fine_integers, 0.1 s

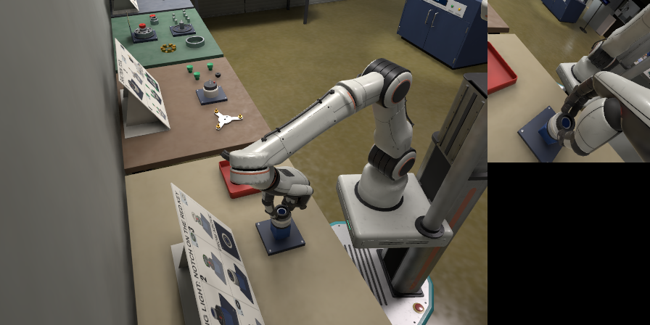R 444 199 129, 1 0 -100, -81 -59 0, 36, tips 18 38 176, 33 93 177, 10 96 177, -15 61 80, -31 59 72. Base. Camera 553 854 904, 0 -74 -67, -100 2 -2
44443,19859,12932,-28025,14184,-117,3574,1843,3765,17585,3333,9294,17700,951,9644,17711,-1472,6106,7962,-3139,5948,7204,0,0,0

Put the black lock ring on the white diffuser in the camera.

44287,19622,12749,-24978,19059,24,2055,2243,6365,16885,3238,8724,17531,851,8844,17511,-1505,6146,7944,-3057,5909,7232,-15,3,3
